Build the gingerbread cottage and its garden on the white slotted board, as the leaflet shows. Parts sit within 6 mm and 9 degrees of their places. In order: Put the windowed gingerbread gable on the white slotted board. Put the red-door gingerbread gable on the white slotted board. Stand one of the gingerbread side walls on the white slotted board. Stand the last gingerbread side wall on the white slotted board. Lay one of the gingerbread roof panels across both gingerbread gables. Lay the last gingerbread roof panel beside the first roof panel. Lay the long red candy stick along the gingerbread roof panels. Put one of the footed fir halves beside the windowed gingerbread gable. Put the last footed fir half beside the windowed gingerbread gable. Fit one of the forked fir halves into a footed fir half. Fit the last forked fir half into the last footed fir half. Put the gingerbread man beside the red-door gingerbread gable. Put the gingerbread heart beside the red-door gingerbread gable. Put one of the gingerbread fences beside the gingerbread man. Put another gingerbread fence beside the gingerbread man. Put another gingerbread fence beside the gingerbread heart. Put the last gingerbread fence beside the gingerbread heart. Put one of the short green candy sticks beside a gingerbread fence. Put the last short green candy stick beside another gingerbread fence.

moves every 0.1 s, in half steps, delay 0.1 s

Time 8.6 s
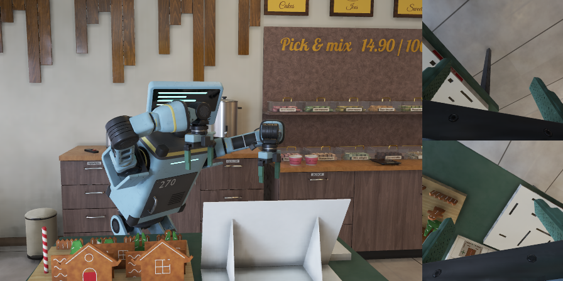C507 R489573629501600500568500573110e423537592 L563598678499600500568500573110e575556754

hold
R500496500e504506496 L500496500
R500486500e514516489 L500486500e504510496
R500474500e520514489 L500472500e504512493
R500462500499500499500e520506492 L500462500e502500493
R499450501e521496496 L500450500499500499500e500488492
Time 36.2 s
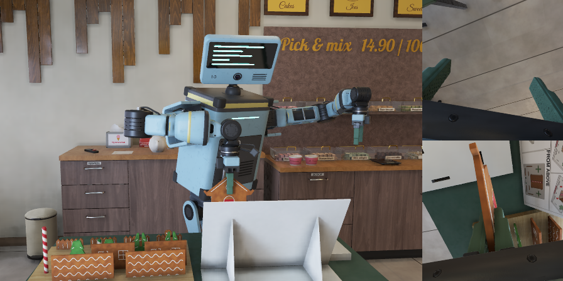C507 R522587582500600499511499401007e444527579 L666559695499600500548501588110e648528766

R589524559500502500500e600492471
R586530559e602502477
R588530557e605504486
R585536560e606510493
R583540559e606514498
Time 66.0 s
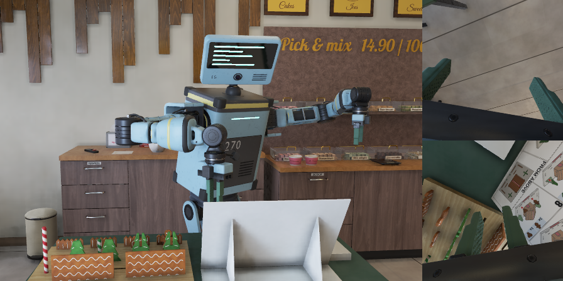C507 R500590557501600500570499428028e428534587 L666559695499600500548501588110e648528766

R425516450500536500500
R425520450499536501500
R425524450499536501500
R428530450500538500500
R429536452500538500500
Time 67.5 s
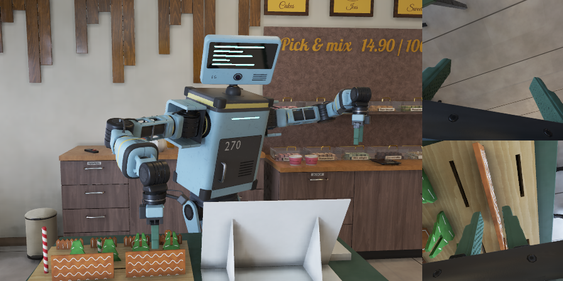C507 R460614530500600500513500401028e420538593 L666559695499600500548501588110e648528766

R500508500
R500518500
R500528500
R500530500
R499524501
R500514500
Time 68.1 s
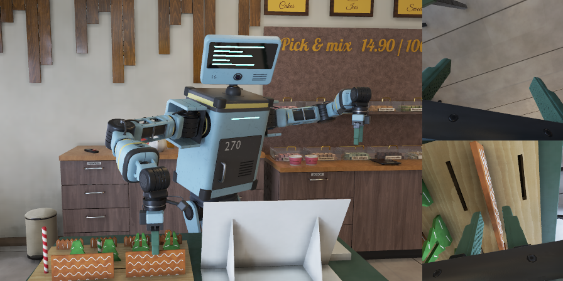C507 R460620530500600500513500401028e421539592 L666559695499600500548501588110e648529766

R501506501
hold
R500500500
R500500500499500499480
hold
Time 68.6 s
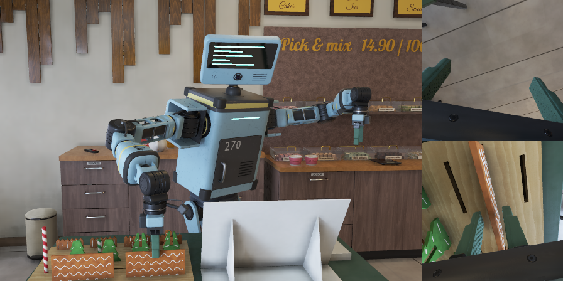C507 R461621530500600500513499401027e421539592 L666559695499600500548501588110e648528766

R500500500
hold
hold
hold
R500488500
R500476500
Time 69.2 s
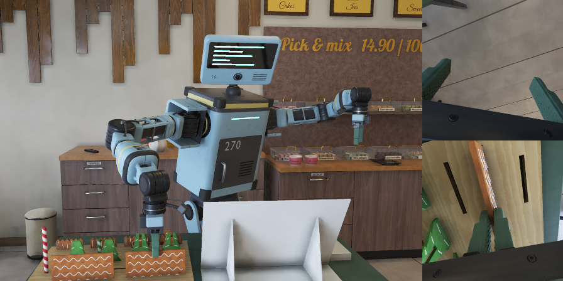C507 R461620530501600499513499401007e421539592 L666559695499600500548501588110e648529766

R500458500
R499442501
R501422507497494497500
R502410517494488494500
R509404530493482490500
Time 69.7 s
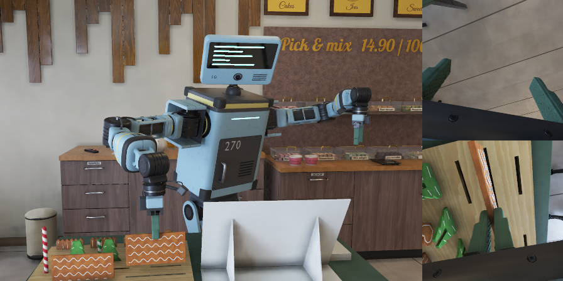C507 R461603532503600497517496402007e415535597 L666559695499600500548501588110e648528766

R519406540490476487500
R531414547488470484500
R545420553488470484500
R558430555489470483500e478504526
R569438555489470483500
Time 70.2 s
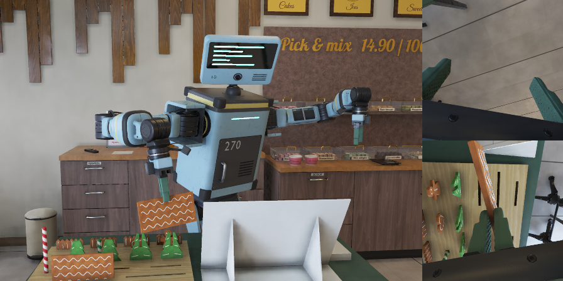C507 R470579545519597488541481411007e406533608 L666559695499600500548501588110e648528766

R577446554488470484500
R582456554488470484500
R588462554488470481500
R592470553489470483500
R595480550489470483500
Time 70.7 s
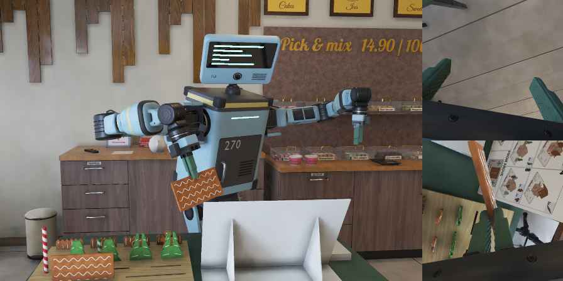C507 R493567561538591485560464428007e407533607 L666559695499600500548501588110e647528766

R598488550486470483500
R598496548486470483500
R599502546489470483500
R598510545489470483500
R598516545486470483500
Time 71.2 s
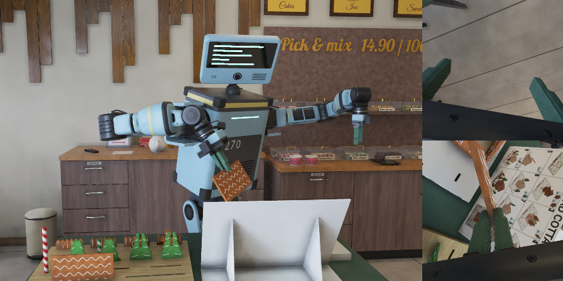C507 R520567574555582488570446453007e415532598 L666559695499600500548501588110e647528766

R598522545486470483500
R594530540488470484500
R594536538488470484500
R591542535488470481500
R588548535488470481500e563522462
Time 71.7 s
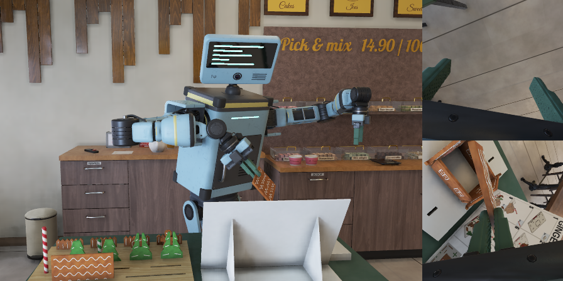C507 R547576586570571497570431481007e430537586 L666559695499600500548501588110e647528766

R584552533486472483500
R580558532488474484500
R576564530489476486500
R566570523492484491500
R552566517496492496500
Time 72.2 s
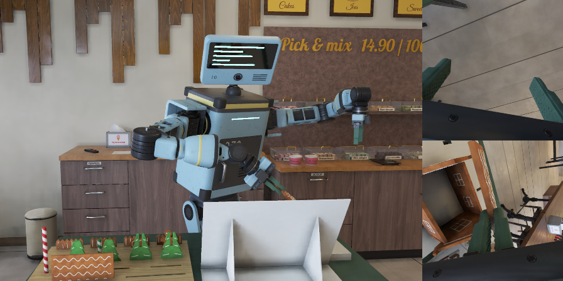C507 R568592594578562507562421504007e449547578 L666559695499600500548501588110e648529766

R528552509497496497500
R508536500
R501518499
hold
hold
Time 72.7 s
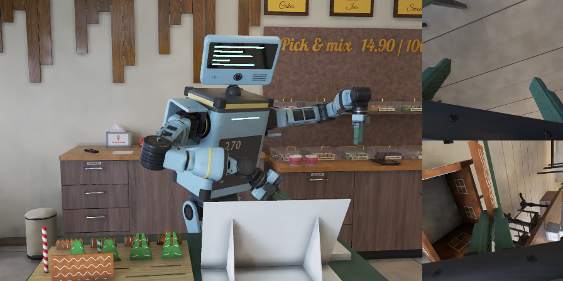C507 R572600596579561508561421506007e454552578 L666559695499600500548501588110e648529766

R499500499
hold
R499500499
R499500499
R499500499
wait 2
R500502500
R500506500
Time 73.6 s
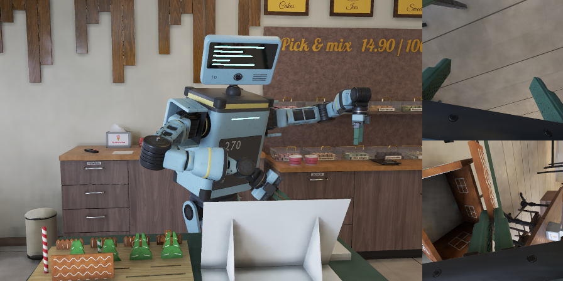C507 R572600595579561507561421506007e453552578 L666559695499600500548501588110e648529766

R500510500501500499500
R500512500
R500512500
R500510500
R500510500
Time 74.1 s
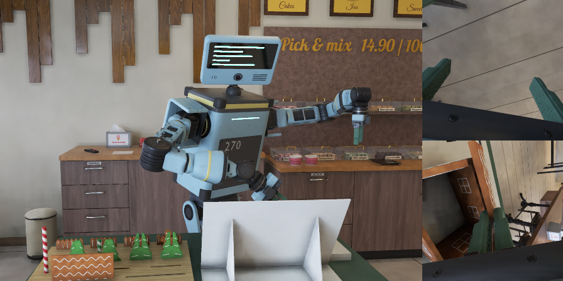C507 R572603595579561508560420505007e453553578 L666559695499600500548501588110e648529766

R500510500500498500506
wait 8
R501500501
hold
hold
hold
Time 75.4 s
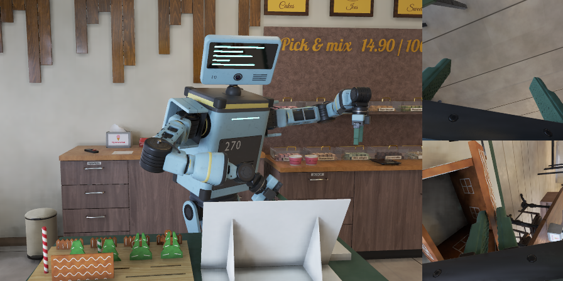C507 R572605596579561509560420506013e454554578 L666559695499600500548501588110e648529766

R494496500
R487490498
R484488498
R483488500
R479486498e480480502
R469482494500502500500
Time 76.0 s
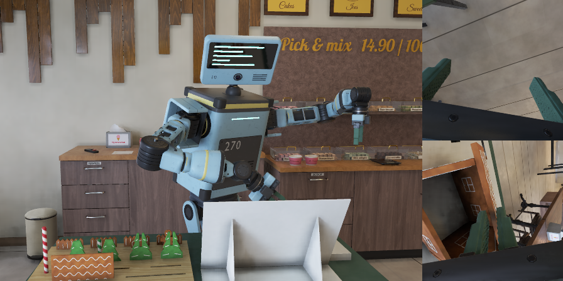C507 R568602595579561508560420506013e449551579 L666559695499600500548501588110e648529766

R447482482501504501500
R423486471503508506500
R408490461507516510500
R399496455511522512515
R398500454512526513500
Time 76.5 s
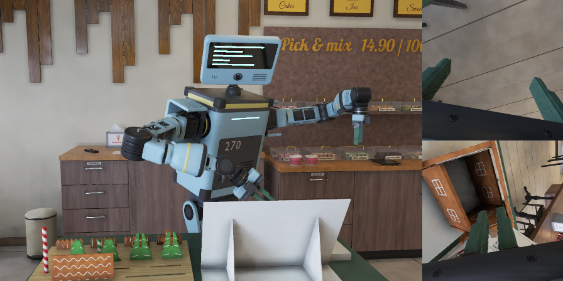C507 R549598588576564503565424497013e429542587 L666559695499600500548501588110e648529766

R396500452514530517500
R398502451512530519500
R398502451514530517500
R396504452514530517500
R395506451514530517500
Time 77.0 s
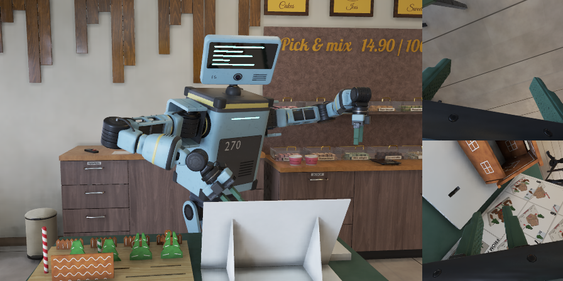C507 R520598574565576492570436469028e412535601 L666559695499600500548501588110e648529766

R398506451514530517500e461488546
R396506452514530517500
R396506452512530516500
R395508454512530519500
R398506451512530519500
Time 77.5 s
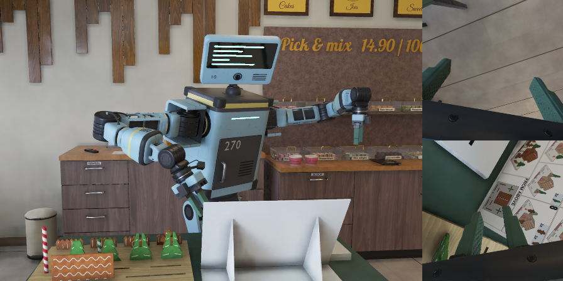C507 R492600561549586486566453442028e403531612 L666559695499600500548501588110e648528766

R395508451514530517500
R396510452512530516500e493500513
R395508454512530516500e494502511
R398508454514530517500
R395510454512530519500
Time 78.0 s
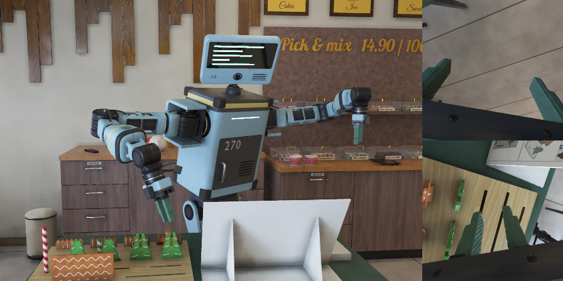C507 R463603548531594486552472419028e402530615 L666559695499600500548501588110e648529766

R396508452512530519500
R398512454514530517500
R398514454514530517500
R396514455512528519500
R399516455511528517500
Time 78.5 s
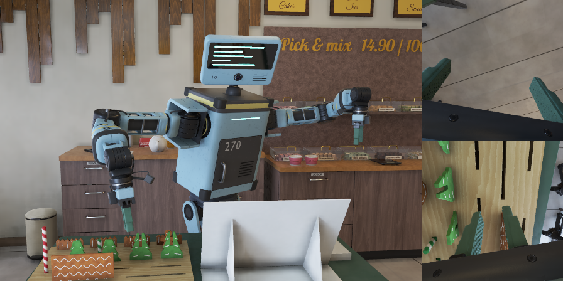C507 R434606535512599493530490405028e405531609 L666559695499600500548501588110e648529766

R401518457510526516500
R409524460508518512500
R422528464504510507500
R450530473501504504500
R478526488
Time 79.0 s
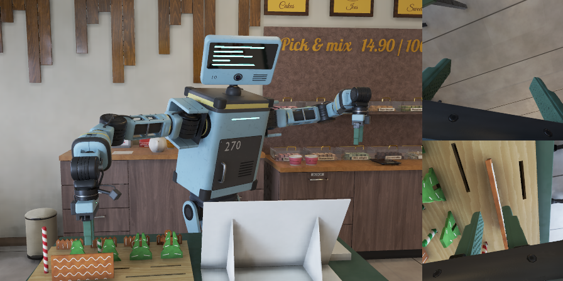C507 R410612524502600500513500401028e414537598 L666559695499600500548501588110e648529766

R494516494499500501500
hold
hold
hold
R501508501
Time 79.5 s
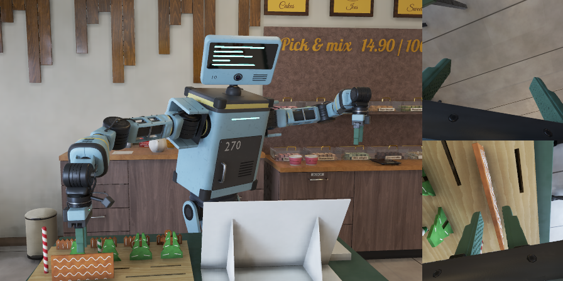C507 R408615523501600500513500401028e415537597 L666559695499600500548501588110e648529766

R501518501
R500526500
R500530500
R500524500
R499514499
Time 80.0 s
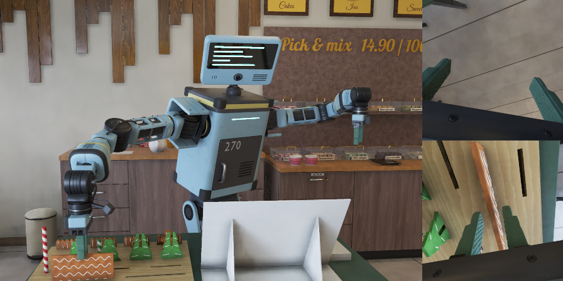C507 R408621523501600500513500401028e417539596 L666559695499600500548501588110e648529766

R500506500
hold
hold
R500500500500500500480
hold
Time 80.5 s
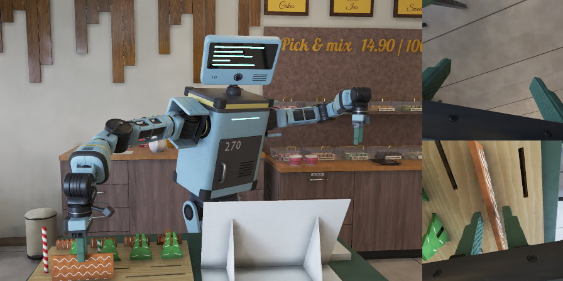C507 R408622523501600500513500401020e417540596 L666559695499600500548501588110e648529766

hold
hold
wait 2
R500488500
R500474500
R501456501
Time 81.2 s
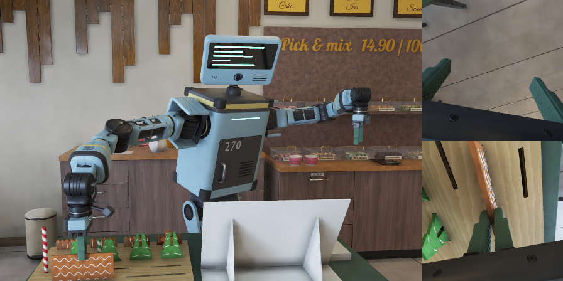C507 R408620523501600500513500401007e416539596 L666559695499600500548501588110e648529766

R504440502
R522426509499504501500
R542418518497508503500
R556416524494512506500e462482544
R564422527491518505500
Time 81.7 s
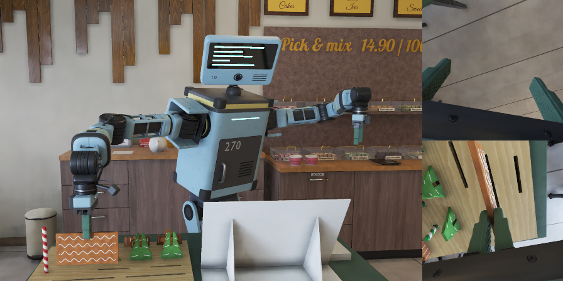C507 R415601526499600498509498400007e409532605 L666559695499600500548501588110e648529766

R576426530490524507500
R574436534490526510500
R580438534490526510500
R581444536488526508500
R585448535488526508500
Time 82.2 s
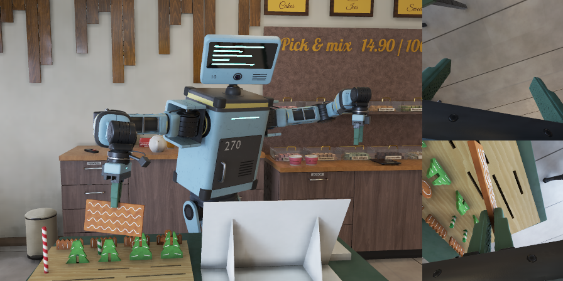C507 R435582535489599488486487402007e405530610 L666559695499600500548501588110e648528766

R587452536488526508500
R588456537490526510500
R588462537491526508500
R591468540490526507500
R587472539488526508500
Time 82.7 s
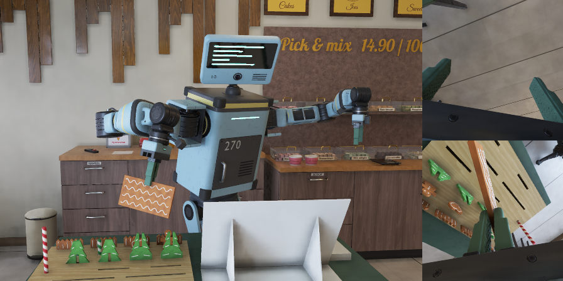C507 R459570546478596482464475410007e412531601 L666559695499600500548501588110e648528766

R563480528493520507500
R536490515497510503500
R524498510499506501500
R524498510499506501500e519498482
R524496510499506501500e517490483
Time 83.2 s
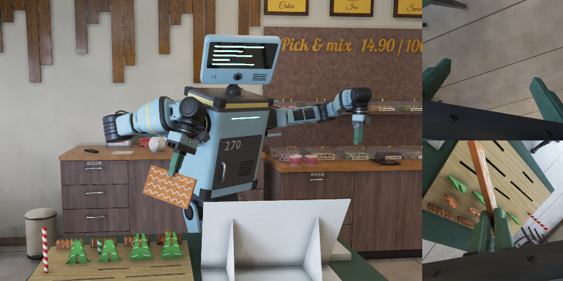C507 R472566552471594480454468417007e420533593 L666559695499600500548501588110e648528766

R524494510497506503500e516482485
R524496510497506503500e514478486
R525494512497508503500e517476486
R549492522496514504500e539462474
R577490534491520508500e567448461
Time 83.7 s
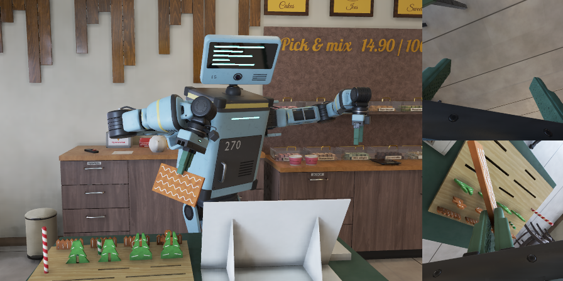C507 R479564555467592480449464422007e426526588 L666559695499600500548501588110e648528766

R592490542487524510500e592440457
R598494545488526508500e607438461
R598500545488528508500e617428472
R594506543490526510500e626424485
R591510543487526510500e629442493
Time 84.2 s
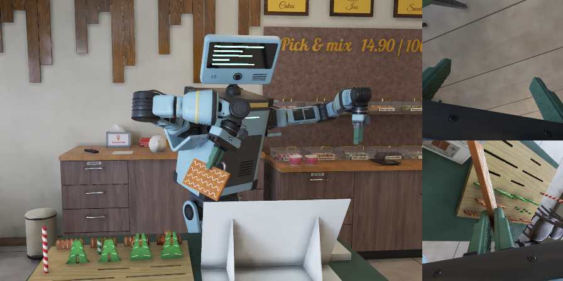C507 R505563567454586479436451440007e456507580 L666559695499600500548501588110e648529766

R594514543487526510500e630466497
R592522545488526508500e629488502
R592530545488526508500e626502507
R590534542488526508500e621512514
R590538542488526508500
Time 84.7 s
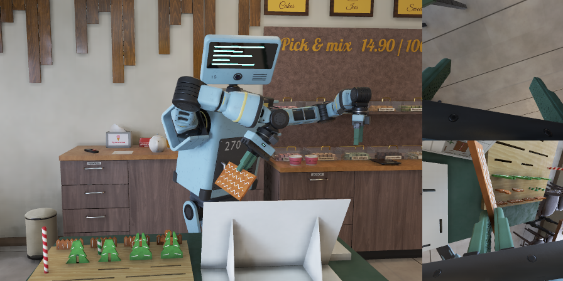C507 R530569579442579483429440464007e492504581 L666559695499600500548501588110e648528766

R587546542488526508500
R583550540488526508500
R577558537491522508500
R573564536493518507500
R562570530493514504500
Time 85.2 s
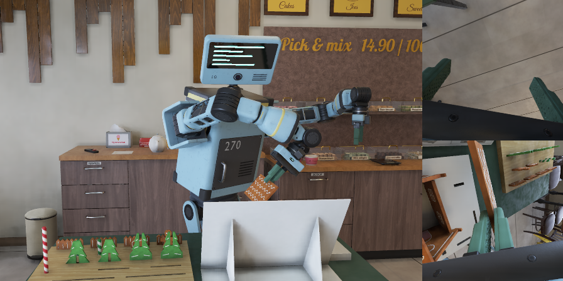C507 R554584591432573491428431487007e521517590 L666559695499600500548501588110e648528766

R548570521494508503500
R527558511
R510540502
R501520499
hold
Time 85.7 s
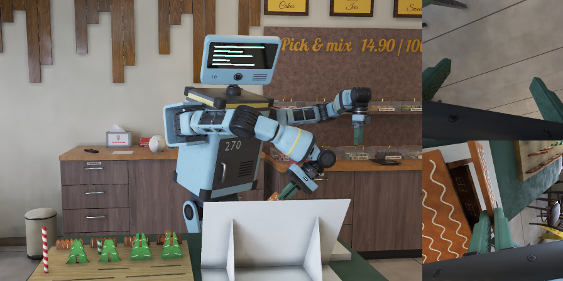C507 R563598595430571492429430493007e530528596 L666559695499600500548501588110e648528766

hold
R500500500
R500504500
R499508499
R499510499500500503500
R500510500
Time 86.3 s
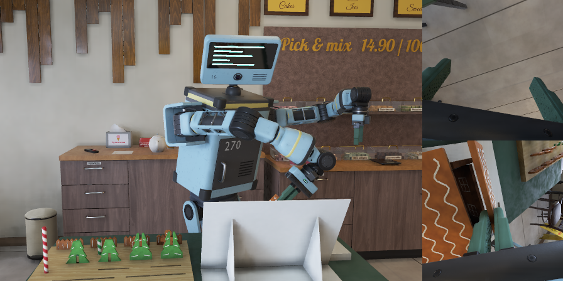C507 R563600595430571492429430493007e530529596 L666559695499600500548501588110e648528766

R500510500
R500510500
R500512500500500500506
R500508500
hold
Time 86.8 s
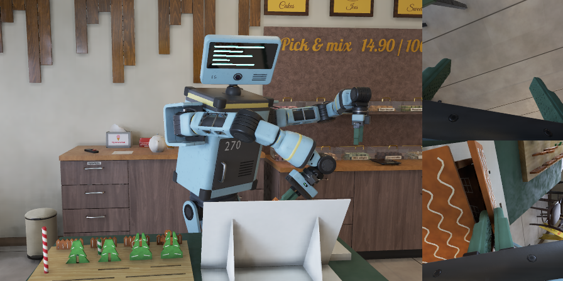C507 R563603595430571492430429493013e531531596 L666559695499600500548501588110e648528766

hold
R504496502
R510490502
R513486502
R516484502
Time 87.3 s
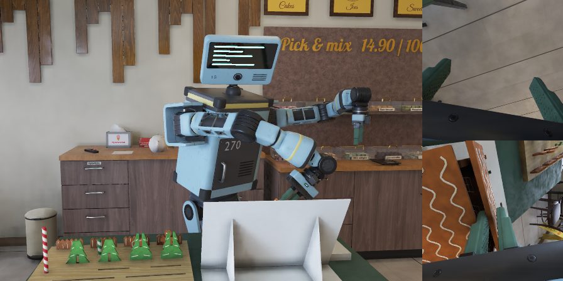C507 R564602595430571492430429493013e532531597 L666559695499600500548501588110e648528766

R518482502
R520478500
R510474499
R492472491497502500500
R455476479496504501500
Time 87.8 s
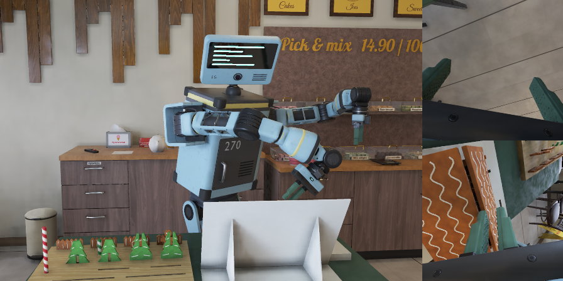C507 R567596595430571492430429493013e533528599 L666559695499600500548501588110e648528766

R424482470493506501500
R406486465487508501500e426454449
R399490466482512501521e423454454
R396492466477514502500
R395496465477516502500
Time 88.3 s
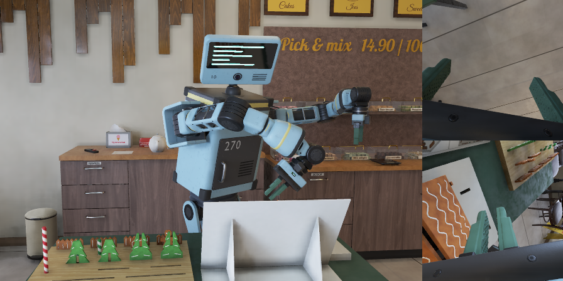C507 R545592586428569489430429508027e514517586 L666559695499600500548501588110e648528766

R396496464477516502500
R396500464476516504500
R395502465476518504500
R396502466477516502500
R399504466477516502500
